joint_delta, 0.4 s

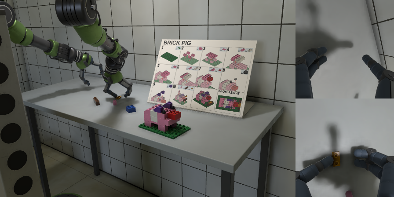R joints -23 1 63 36 -53 64, 450 -41 750, 37 -7 -93, 34 -92 21, 40, tips 0 -32 130, 12 26 131, -12 26 131. L joints 8 -8 72 92 -26 60, 516 222 801, 50 0 -87, 75 -50 43, 80, tips 0 49 145, 12 -47 146, -12 -48 147. Torso joints 786. Base. Camera -439 -920 1138, 74 60 -31, 61 -79 -6

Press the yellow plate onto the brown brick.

R485475513492568469496t500504500i500500499m500500500 L500500500498500502501t500500500i500500500m500500500 B500500500
